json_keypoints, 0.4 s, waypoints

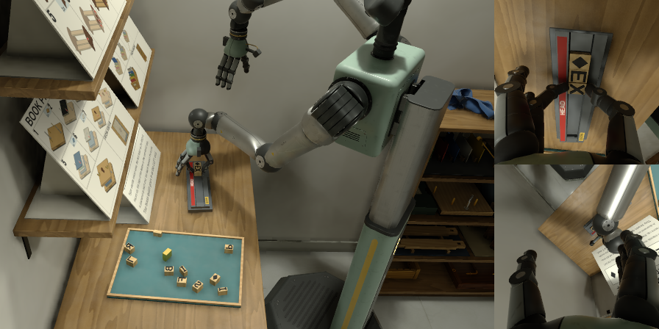R 545 1 426, 0 0 -100, 0 100 0, 126, tips 0 -75 145, 23 74 147, 0 74 147, -23 74 147. L 606 126 48, 0 -1 -100, -77 -64 1, 23, tips 0 22 145, 23 -78 145, 0 -19 146, -23 -78 145. Base. Camera -262 1307 1205, 38 -70 -61, -84 -54 9
{"right": {"points": [545.5, 0.9, 545.6, 545.2, -72.3, 425.7, 545.3, 73.8, 425.5], "thumb": [0.0, -75.3, 145.1], "index": [23.0, 73.6, 146.7], "middle": [0.0, 73.6, 146.7], "ring": [-23.0, 73.6, 146.7]}, "left": {"points": [606.0, 127.6, 168.1, 589.6, 112.5, 48.2, 622.5, 140.2, 48.0], "thumb": [0.0, 21.9, 144.5], "index": [23.0, -78.3, 145.1], "middle": [0.0, -18.8, 146.2], "ring": [-23.0, -78.1, 145.2]}, "base": [0.0, 0.0, 0.000]}

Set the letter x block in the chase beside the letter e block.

{"right": {"points": [545.7, 0.7, 545.6, 545.3, -72.5, 425.7, 545.4, 73.6, 425.5]}, "left": {"points": [607.0, 126.0, 168.7, 589.9, 110.2, 48.8, 624.7, 139.5, 48.6], "thumb": [0.0, 22.8, 144.4], "index": [23.0, -78.2, 145.2], "middle": [0.0, -19.7, 146.1], "ring": [-23.0, -77.7, 145.4]}}
